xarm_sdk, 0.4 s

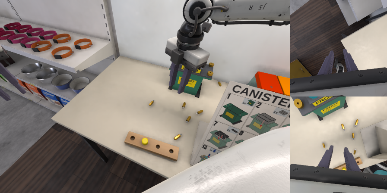R 416 -279 174, 1 0 -100, -98 -19 -1, 39. L 586 273 198, 0 0 -100, 36 -93 0, 34. Base. Head -23 49. Camera 142 -31 510, 61 -26 -75, -39 -92 0
right.set_servo_cartesian([416.5, -278.6, 174.0, -179.6, -0.3, -78.9])
right.set_gripper_position(257)
left.set_servo_cartesian([586.4, 273.0, 198.1, -180.0, 0.0, 21.1])
left.set_gripper_position(227)
base.move(0.0, 0.0, 0.0)
head.move(-22.8, 48.6)

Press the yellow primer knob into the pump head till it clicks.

right.set_servo_cartesian([370.0, -197.3, 129.8, -179.9, 0.2, -72.3])
left.set_servo_cartesian([586.5, 273.2, 198.0, -180.0, 0.0, 21.0])
base.move(-0.1, 0.0, 0.0)
